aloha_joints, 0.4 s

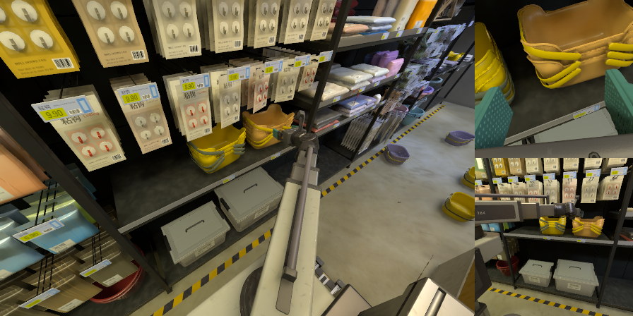R joints 57 63 65 68 -44 -74, 509 -489 1180, 93 -25 -26, -26 -97 0, 94. Torso joints 758. Base. Head -34 41. Camera 25 122 1647, 63 -43 -65, -56 -83 0
[0.994, 0.063, 0.065, 1.188, -0.768, -1.286, 1.00, 0.758, 0.000, 0.000, 0.000, -0.600, 0.711]

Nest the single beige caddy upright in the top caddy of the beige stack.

done
